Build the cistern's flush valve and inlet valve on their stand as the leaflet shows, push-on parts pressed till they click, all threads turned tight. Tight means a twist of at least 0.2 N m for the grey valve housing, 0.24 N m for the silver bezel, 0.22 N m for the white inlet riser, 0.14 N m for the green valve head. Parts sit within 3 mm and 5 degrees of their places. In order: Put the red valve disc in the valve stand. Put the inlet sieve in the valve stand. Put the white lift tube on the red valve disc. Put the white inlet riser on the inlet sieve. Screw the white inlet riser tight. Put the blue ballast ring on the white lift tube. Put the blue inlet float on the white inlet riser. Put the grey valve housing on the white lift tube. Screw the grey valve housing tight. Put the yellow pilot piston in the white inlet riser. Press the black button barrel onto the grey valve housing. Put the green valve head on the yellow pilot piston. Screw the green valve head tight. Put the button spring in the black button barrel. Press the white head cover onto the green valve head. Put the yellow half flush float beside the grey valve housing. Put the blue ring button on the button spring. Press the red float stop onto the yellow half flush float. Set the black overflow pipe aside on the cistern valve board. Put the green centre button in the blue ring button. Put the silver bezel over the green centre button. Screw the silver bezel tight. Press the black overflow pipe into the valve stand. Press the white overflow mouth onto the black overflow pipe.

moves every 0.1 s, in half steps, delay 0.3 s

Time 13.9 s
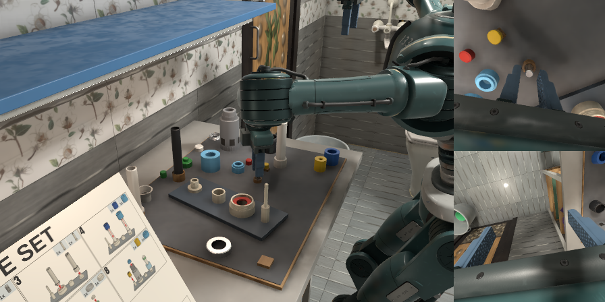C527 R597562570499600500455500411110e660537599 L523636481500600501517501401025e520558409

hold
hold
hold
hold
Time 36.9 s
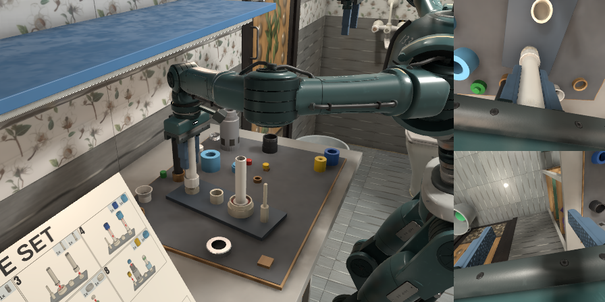C527 R597562570499600500455500411110e660537599 L480621467499600501436500423025e521556404

hold
L500500500500480498510
L500500500500456498509e500494502
L500500502500426498500
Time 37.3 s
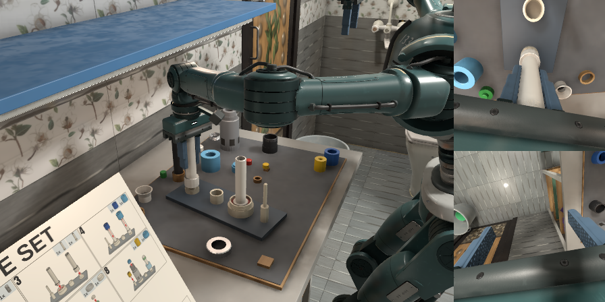C527 R597562570499600500455500411110e660537599 L480621467500600501429500430025e521556404

L500500500500402500500
L502500498500392500500
L500500498500388498500e502494498
L500500500500388498500
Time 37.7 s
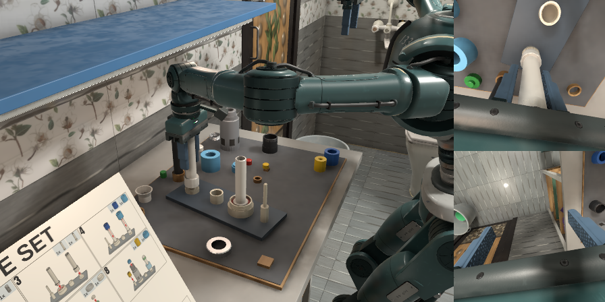C527 R597562570499600500455500411110e660537599 L480621467500600501461501408034e521555404

L500500500500388500500
L502500500500388500500
L500500500500388500500e500492502
L500500500500388498500
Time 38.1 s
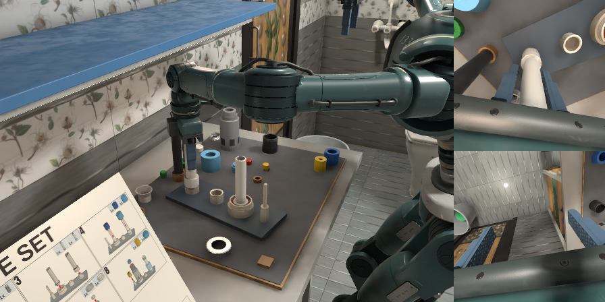C527 R597562570499600500455500411110e660537599 L480621467500600501540501409034e521554404

L500500500500388498500
L502500498498388500500
L502500498498388500500
L500500500500388500500e500490502
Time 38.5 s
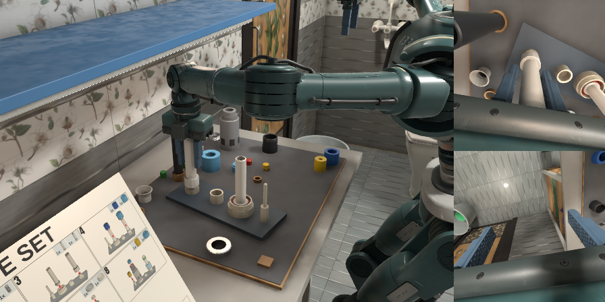C527 R597562570499600500455500411110e660537599 L481621467500600501594500467034e521553404

L500500500500388500500
L500500500500388498500
L502502500500388498500
L500502500498388500500
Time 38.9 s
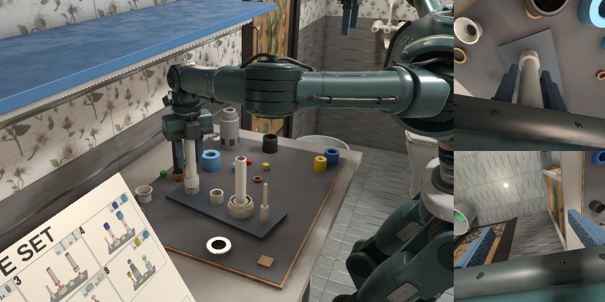C527 R597562570499600500455500411110e660537599 L481621467500600501593500538034e521552404

L500500500498388500500
L500498500498388500500e500488504
L502498500498388500500
L502500500500388500500
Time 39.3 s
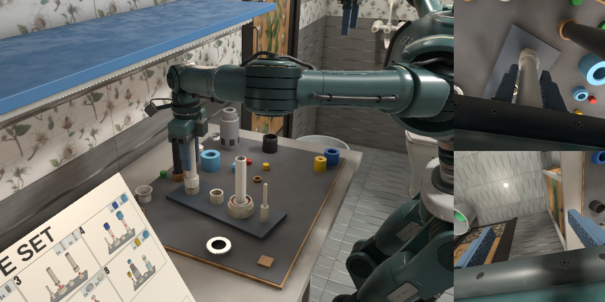C527 R597562570499600500455500411110e660537599 L481621467500600501526499597034e521552404

L502502500500388498500
L500500498500388498500
L500500500498388500500e500486506
L500500500498388500500
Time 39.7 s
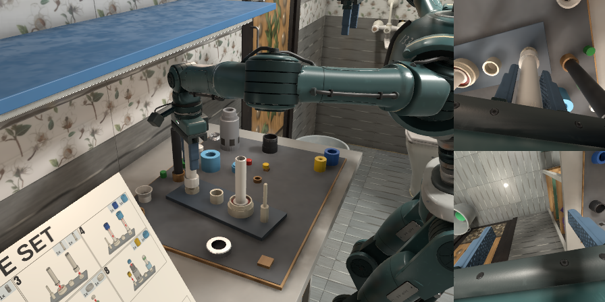C527 R597562570499600500455500411110e660537599 L481621467500600501456500590034e521550405

L500498502498392500500
L500500500498406498500
L500500500500428500484
L500500498500458500500
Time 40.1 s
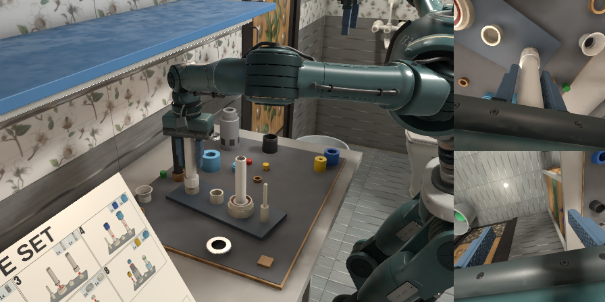C527 R597562570499600500455500411110e660537599 L481621467501600500402500519034e522548406

hold
hold
L502500500500504498500
L502500500500524498500
